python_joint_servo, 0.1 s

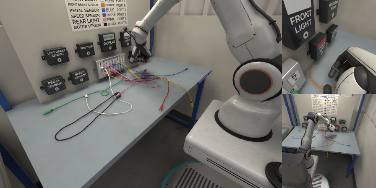R joints 13 33 91 -50 34 102, 780 -212 91, 42 20 -89, 14 -98 -15, 11, tips 24 44 155, 25 90 156, 9 62 106, -14 57 94, -30 55 85. Torso joints 488. Base. Camera 85 503 422, 57 -64 -52, -76 -65 -2
arm.servo_j([0.228, 0.578, 1.590, -0.871, 0.599, 1.787])
arm.gripper.move(0.011)
arm.move_thumb(0.024, 0.044, 0.155)
arm.move_index(0.025, 0.090, 0.156)
arm.move_middle(0.009, 0.062, 0.106)
arm.move_ring(-0.014, 0.057, 0.094)
arm.move_little(-0.030, 0.055, 0.085)
torso.move(0.488)
base.move(0.000, 0.000, 0.000)

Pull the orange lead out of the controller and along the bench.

arm.servo_j([0.212, 0.590, 1.678, -1.219, 0.536, 2.121])
arm.move_thumb(0.025, 0.044, 0.154)
arm.move_middle(0.009, 0.061, 0.105)
arm.move_ring(-0.014, 0.058, 0.093)
